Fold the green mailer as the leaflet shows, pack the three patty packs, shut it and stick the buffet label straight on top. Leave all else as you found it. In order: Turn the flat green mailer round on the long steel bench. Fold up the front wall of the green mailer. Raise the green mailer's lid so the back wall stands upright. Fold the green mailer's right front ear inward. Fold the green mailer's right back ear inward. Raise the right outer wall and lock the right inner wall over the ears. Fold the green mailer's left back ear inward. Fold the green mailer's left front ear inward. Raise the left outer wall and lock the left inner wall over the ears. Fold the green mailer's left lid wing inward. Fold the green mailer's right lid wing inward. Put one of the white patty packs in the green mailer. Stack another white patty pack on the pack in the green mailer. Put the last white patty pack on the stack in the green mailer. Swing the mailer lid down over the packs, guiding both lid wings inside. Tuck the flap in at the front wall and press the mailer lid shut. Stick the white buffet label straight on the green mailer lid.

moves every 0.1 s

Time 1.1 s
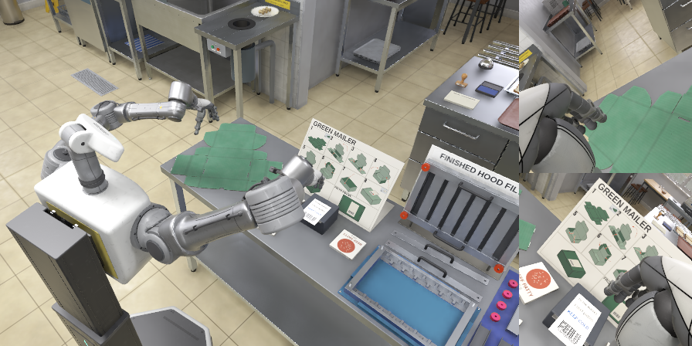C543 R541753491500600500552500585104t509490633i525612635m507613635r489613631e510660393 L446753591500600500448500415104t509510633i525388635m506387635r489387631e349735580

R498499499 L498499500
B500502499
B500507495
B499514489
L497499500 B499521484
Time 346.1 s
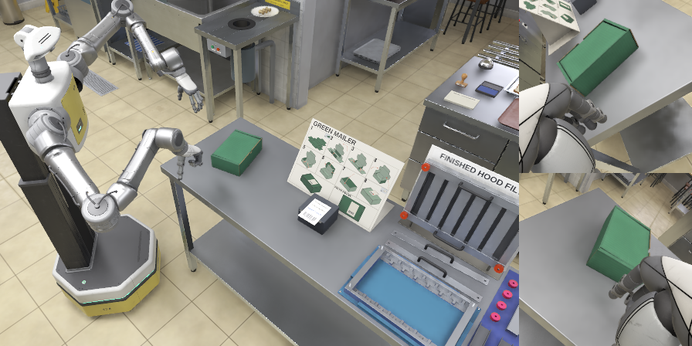C543 R432780551492599489557514581073t509490633i517612634m507547580r489543571e375747464 L411779669489599508419486557104t509510633i525388635m507387635r489387631e335692733

B512437553
B513434556
B514431558
B514429559
B514428560
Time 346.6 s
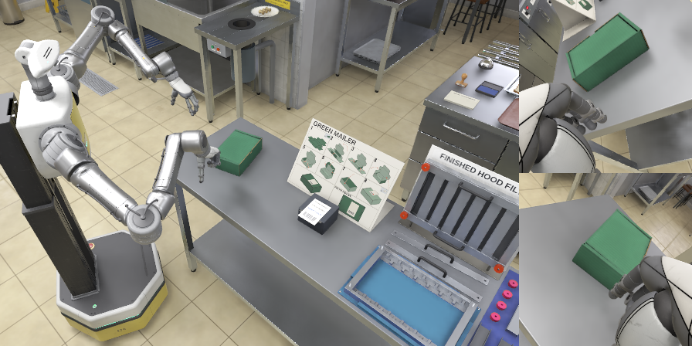C543 R451780549494599488539514591073t509490633i517612634m507547580r489543571e412747452 L406779660487599506409486539104t509510633i525388635m507388635r489387631e319692708

B514428561
B514429560
B514433557
R499499500 B513436553
B511441550
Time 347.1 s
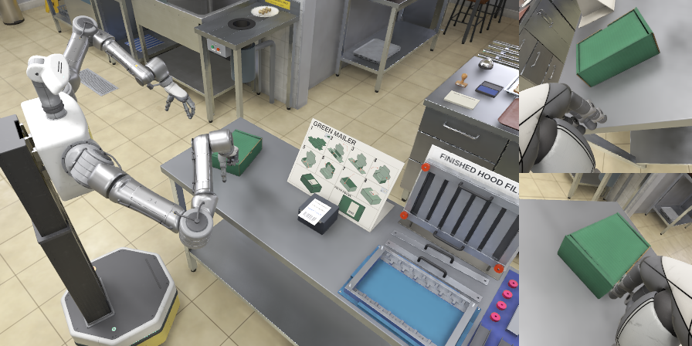C543 R470780551497599487519514597073t509490633i517612634m507547580r489543571e452747449 L403779651486599503403486519104t509510633i525388635m507387635r489387631e307692680

B510447545
B509453539
B507460533
B505469526
B504477519
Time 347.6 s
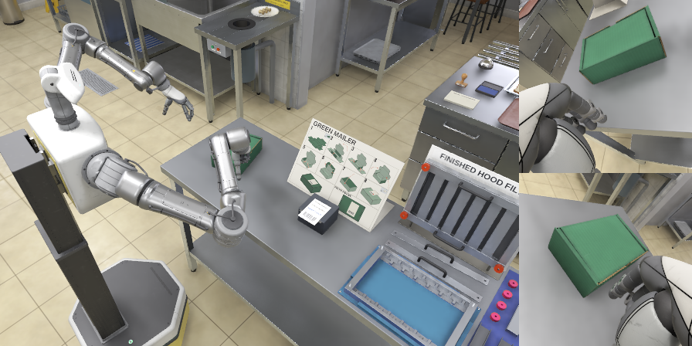C543 R481780554498599487507514599073t509490633i517612634m507547580r489543571e478747451 L402779645486599501401486507104t509510633i525388635m507388635r489387631e303692660

B502486512
hold
hold
hold
hold
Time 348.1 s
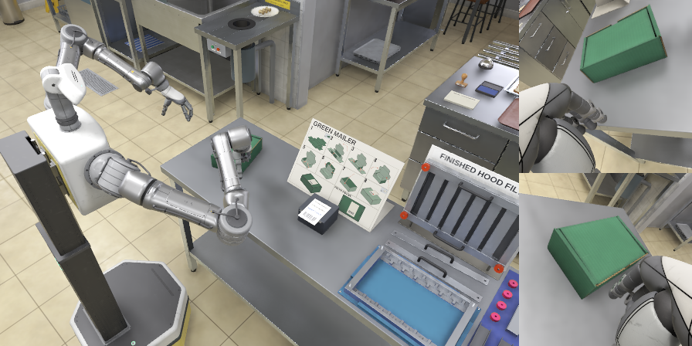C543 R481780555499599486506514599073t509490633i517612634m507547580r489543571e482747451 L401779645486599501401486505104t509510633i525388635m507387635r489387631e302692657

hold
hold
hold
hold
hold
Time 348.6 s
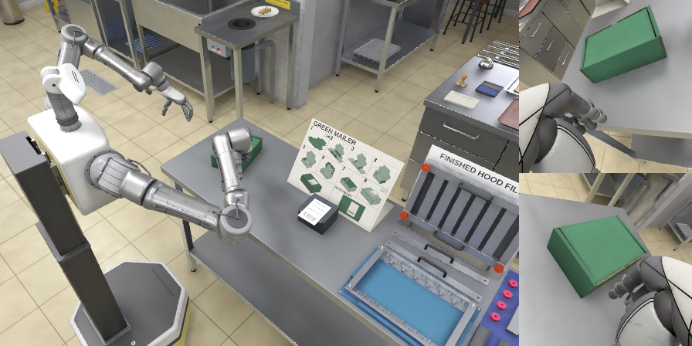C543 R482780555499599486506514599073t509490633i517612634m507547580r489543571e482747451 L402779644486599501401486506104t509510633i525388635m507387635r489387631e303692657

hold
hold
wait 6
R502499497501501499500t500501500
R515498484504505496500t501507501i500496501
R530497470507510492500t502510501i500493501
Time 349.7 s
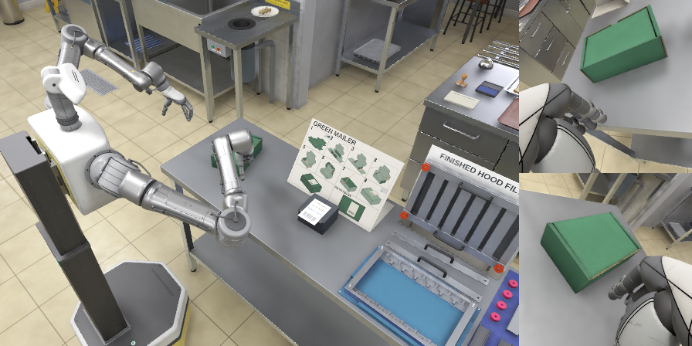C543 R486779552502599490511510599067t509494634i517608636m507547580r489543571e481747448 L402780645486599501401486506104t509510633i525388635m507387635r489387631e303692657

R538497461509512490500t502511501i500491501
R539497460510512490500t502511500i500493499
R539497461510512490500t502510500
R539497462509513489500t502511500i500498498
R539498462509513489500t502511500i500497499
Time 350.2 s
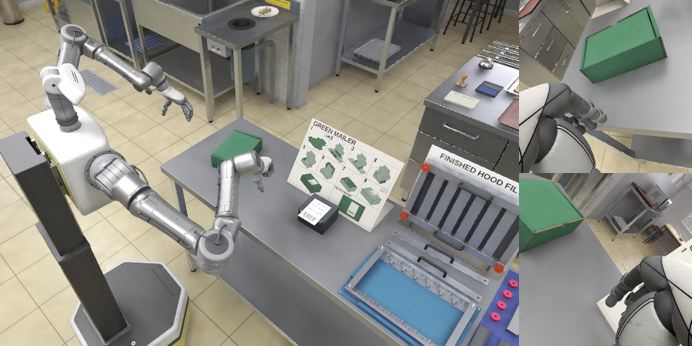C543 R508778532519598505533489594045t512511634i517598636m507547580r489543571e470742423 L402779644486599501401486506104t509510633i525388635m507387635r489387631e303692657

R538498462509513490500t502510500i500493500e475508470
R538498461509513489500t502510500i500490500
R538498461510513489500t501508500i499490500
R539498461510513489500t501507500i499489500
R538499461509513489500t501506500i500489500
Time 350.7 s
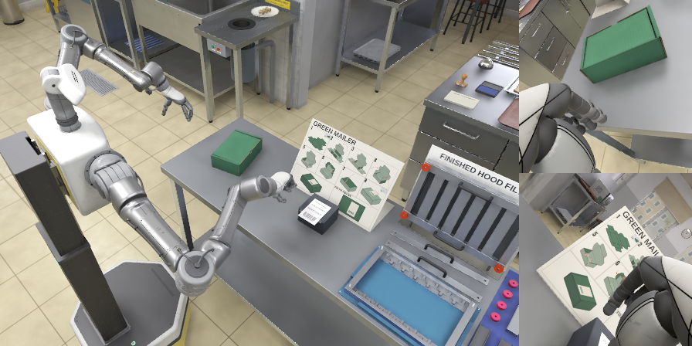C543 R529776513538591515548466581024t514525634i516583636m507547580r489543571e456749409 L402779644486599501401486506104t509510633i525388635m507388635r489387631e303692657

R537500463509513489500t500499500i500489500
R534503465510512489500t500501500i500495500
R527514473511510489500i500496499
R518523482511507490500t501512497i502488497m500500498r500500498
R509519492507504493500t500501500i500499500m499500500r499500500
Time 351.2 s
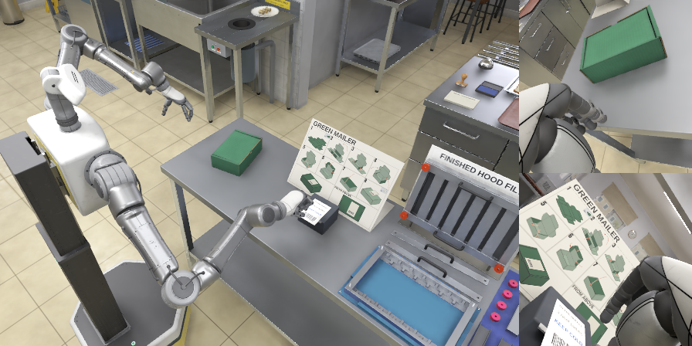C543 R544782499556580523553444564011t515531633i517569634m507547579r489543570e443770409 L402779644486599501401486506104t509510633i525388635m507387635r489387631e303692657

Rt500503500i500498500r499500500
R499501500t499496501i499505501m500500501r500500501
hold
R499501500
R500509502501501500500
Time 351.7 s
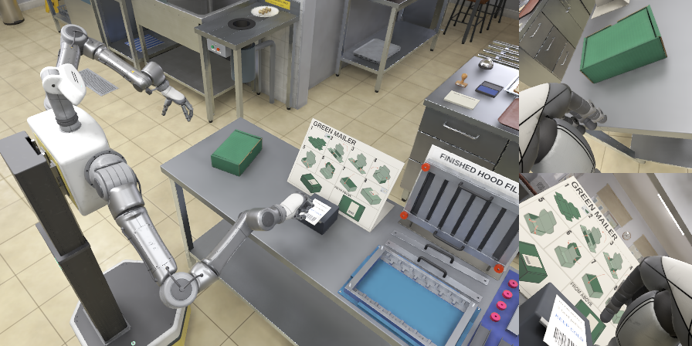C543 R545783499557578523552443563016t515528634i517573635m507547580r489543571e441775411 L402779644486599501401486506104t509510633i525388635m507388635r489387631e303692657

R500519503
R500523503
R501520503
R503514505
R504509506
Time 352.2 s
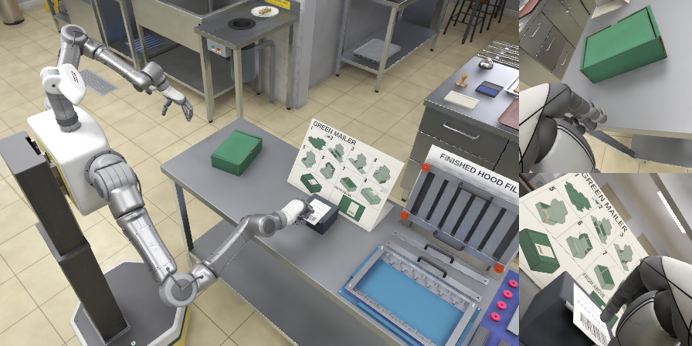C543 R546794502558578524553442562016t515528634i517573635m507547580r489543571e439782416 L402779644486599501401486506104t509510633i525388635m507388635r489387631e303692657

R506504508
R506500508
R504496506
R501494502
R499492500
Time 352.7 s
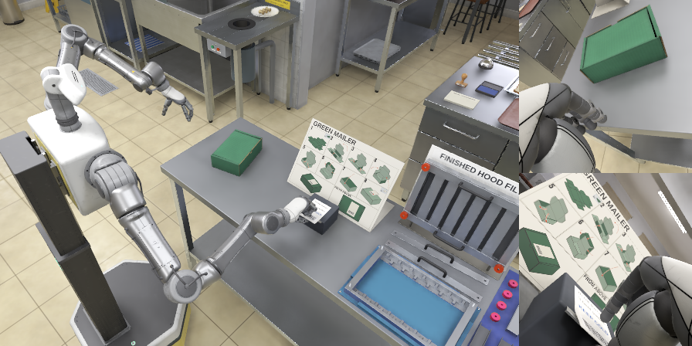C543 R549794504557578524553442563016t515528634i517573635m507547580r489543571e442783419 L402779644486599501401486506104t509510633i525388635m507387635r489387631e303692657

R498493499
R499495500
R499497500
hold
Rt500501500
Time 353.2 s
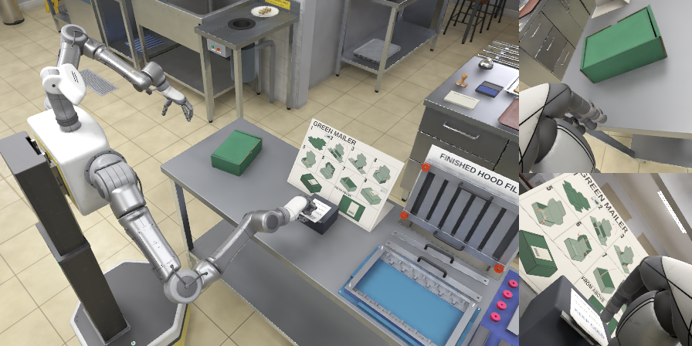C543 R548792504558578524553442562016t515528634i517573635m507547580r489543571e442782419 L402779644486599501401486506104t509510633i525388635m507388635r489387631e303692657

Rt501504500i500497500
R498499499
Rt501504500i500497500
Ri500496500
Rt501502500
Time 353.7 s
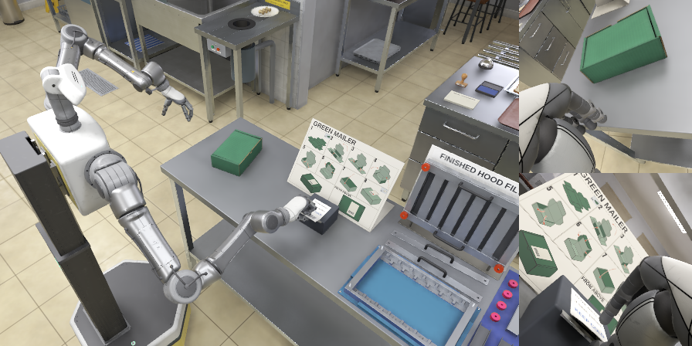C543 R548792504558578524553442562010t516533634i517570635m507547580r489543571e442782419 L402779644486599501401486506104t509510633i525388635m507388635r489387631e303692657

Rt500502500i500496500
Rt500503500i500496500
Ri500496500
Rt500503500i500496500
Rt500503500i500496500
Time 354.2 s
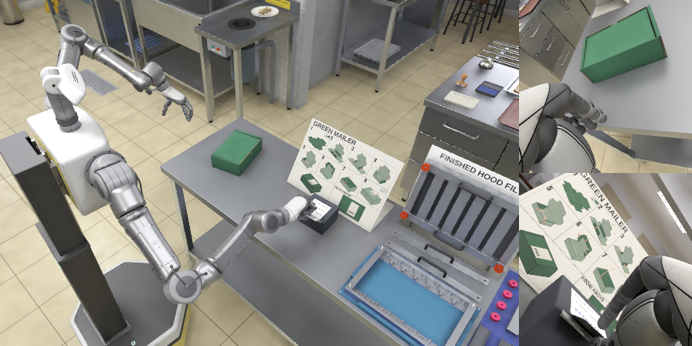C543 R548792504558578524553442562003t516536634i517563635m507547580r489543571e442782419 L402779644486599501401486506104t509510633i525388635m507388635r489387631e303692657

Ri500496500
Rt500503500i500496500
Rt500503500i500495500
Rt501503500i501495500
Rt501503501
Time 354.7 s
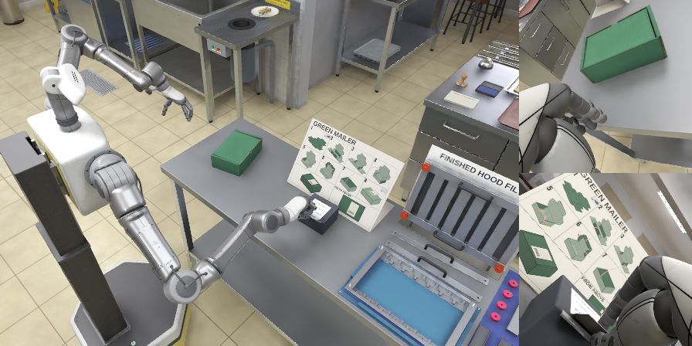C543 R548792504558578524553442562000t517540634i518557636m507547580r489543571e442782419 L402779644486599501401486506104t509510633i525388635m507388635r489387631e303692657

Rt500503501
R499499499t500501499i500497499
Rt500505498i501493498m500500499r500500499
R499499499t501509496i502489496m500500496r500500497
R498499499t501510496i502488495
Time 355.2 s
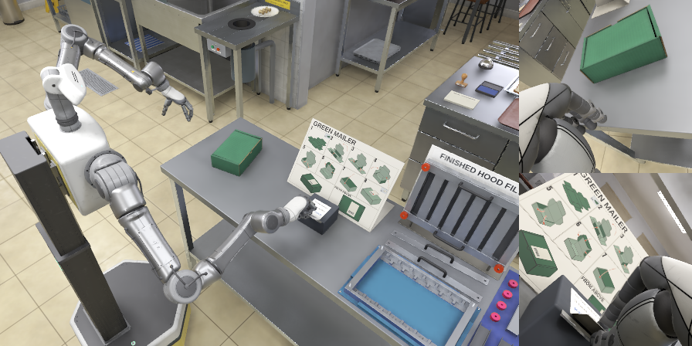C543 R548792504558578524553442562000t517542634i518555636m507547577r489543569e442782419 L402779644486599501401486506104t509510633i525388635m507387635r489387631e303692657

R497499498t501511496i502488495m500500496r500500497
Rt501510497m500500497r500500497
R497498498t501510497m500500497r500500497
R497498498t501510497m500500497r500500497
R497498498t501509497m500500497r500501497
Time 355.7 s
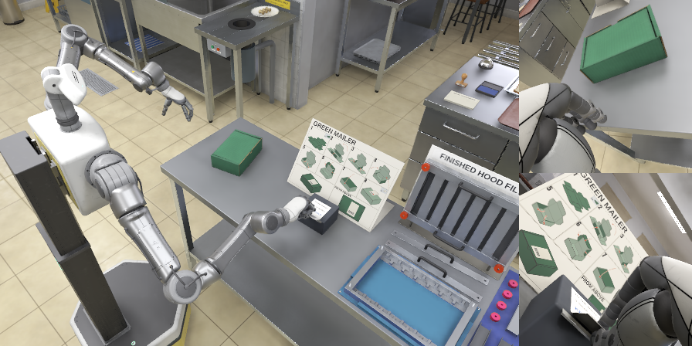C543 R548792504558578524553442562000t517543634i518556636m507547572r489544565e442782418 L402779644486599501401486506104t509510633i525388635m507388635r489387631e303692657

R497498497t501509497m500500497r500501497
hold
R497499498t500509497m500501497r500501498
hold
hold
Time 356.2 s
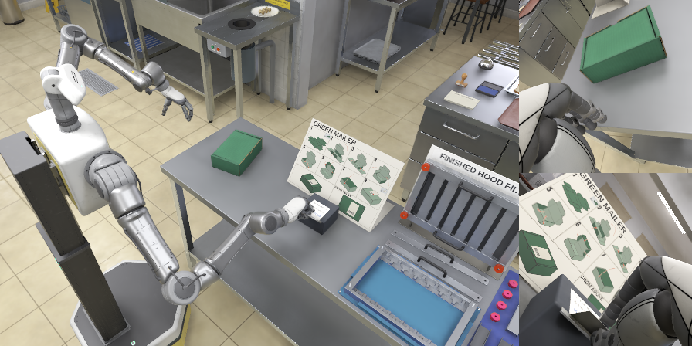C543 R547792503558578524553442562000t517543634i518556635m507548568r489545561e441782418 L402779644486599501401486506104t509510633i525388635m507388635r489387631e303692657

Rt500509497m500501499r500501499
hold
R499499500
R501494501
R502489503
R503485504t501509497i502488496
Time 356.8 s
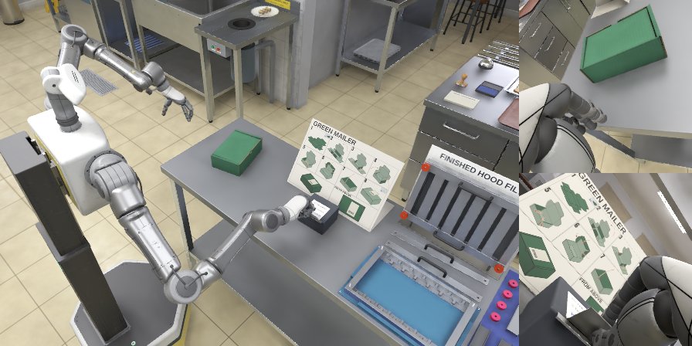C543 R548790504557578524553443563000t517543634i518555635m507549568r489546561e442781418 L402779644486599501401486505104t509510633i525388635m507387635r489387631e303692657

R502483504t501509497
R503483505
R504482506
R505482507t501510497
R505480507
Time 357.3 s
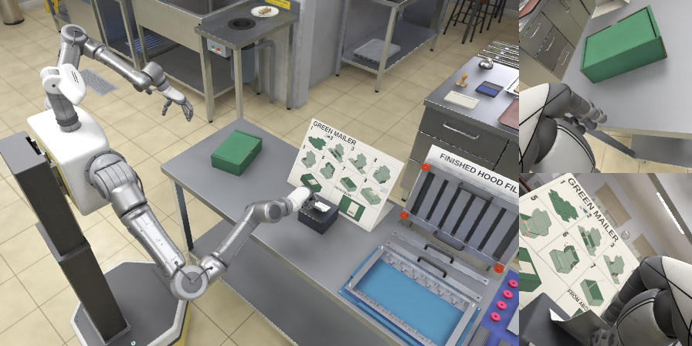C543 R551781507558578524553442562000t517542634i519554635m507549568r489546560e448776419 L402779644486599501401486506104t509510633i525388635m507387635r489387631e303692657

R505479506
R504477506
R503475506
R502474505
R502472503
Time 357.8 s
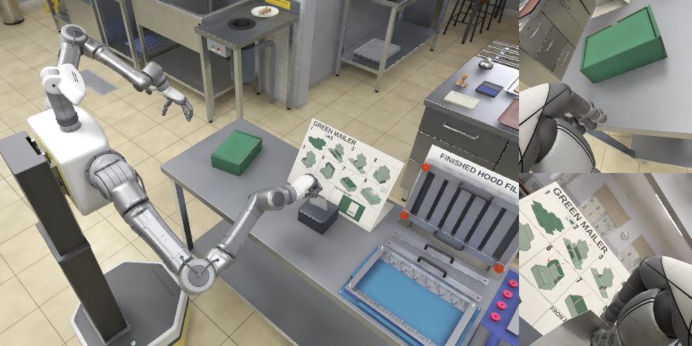C543 R553769510558578524553442562000t517542634i519554635m507549568r489546560e454770420 L402779644486599501401486506104t509510633i525388635m507388635r489387631e303692657

R501473502
R500481501
hold
hold
hold
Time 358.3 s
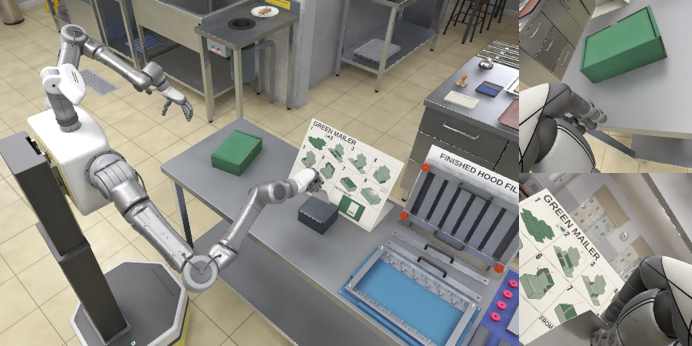C543 R554763510558578524553442562000t517542634i519554635m507549568r489546560e457765419 L402779644486599501401486506104t509510633i525388635m507387635r489387631e303692657

R489500511500494500500 L511501486500492501500
R479500524501487500500 L524503473500484501500
R476501530501484500500 L531504465499481501500
R476501530501484500500 L532504465499480501500
R475500530501483500500 L532503466499480502500e552510500
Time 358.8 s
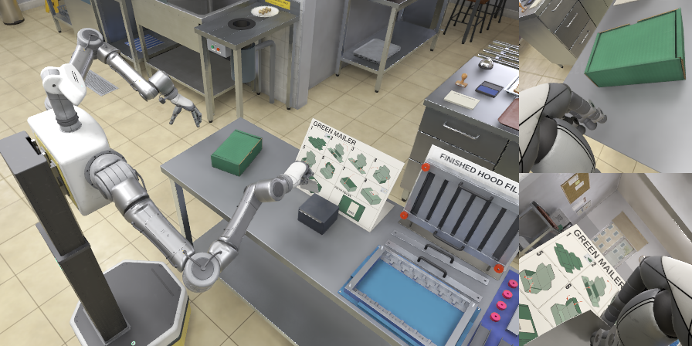C543 R545764522552578535540442571000t517542634i519554635m507549568r489546560e458761418 L414781632484599496403483481104t509510633i524388635m506388635r489387631e318697659

R475500531502483500500 L531503467500480502500e555507496
R475499532502483501500 L532503467500480501500e557507492
R475500532502483501500 L533504467500480501500
R475499532501482500500 L534503468499481501500
R476500532501482500500 L530503470499482501500
